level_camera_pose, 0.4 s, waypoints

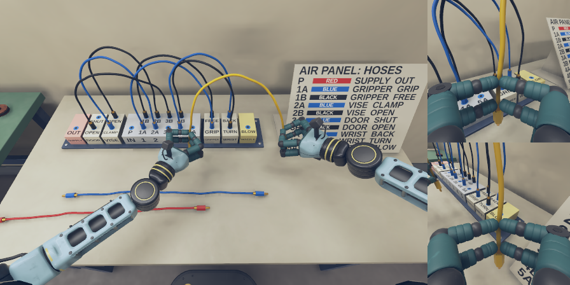R 200 499 393, -65 37 67, 68 -11 72, 0, tips 19 -7 109, 19 8 109, -19 9 109, -19 -9 109. L -65 500 390, 46 3 89, 89 5 -46, 0, tips 19 8 109, 19 -8 108, -19 -9 109, -19 8 109. Base. Head 0 54. Camera 643, 0 81 58, 100 0 0
R550625348435537567568489572000t500500500i500500500m500500500r500500500 L484625348546503589589505454000t500500500i500500500m500500500r500500500 B500500500 E500500

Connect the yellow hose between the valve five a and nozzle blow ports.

R535623360465508594594495535000t500507495i500489492m500489491r500511491 L482623360493504600600497507000t500493494i500510492m500511492r500489492
